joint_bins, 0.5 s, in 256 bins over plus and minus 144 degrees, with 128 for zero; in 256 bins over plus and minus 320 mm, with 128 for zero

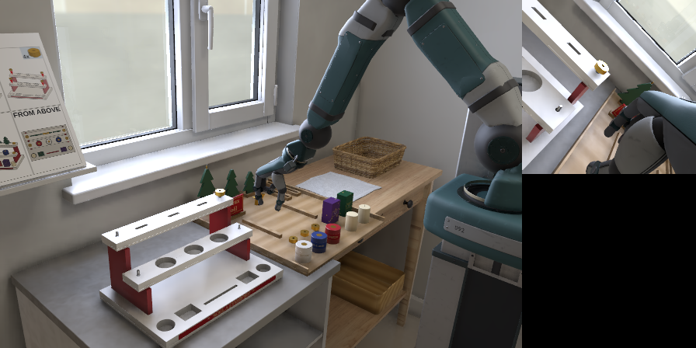R joints 86 36 121 -14 0, 113 -512 956, 0 0 -100, 7 -100 0, 24, tips 15 19 124, 16 74 125, 6 44 74. Torso joints 740. Base. Camera 935 196 1439, -70 -63 -35, -68 73 3

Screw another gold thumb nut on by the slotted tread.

137 140 126 118 128 64 128 128 128 128 128 128 128 128 128 128 128 128 128
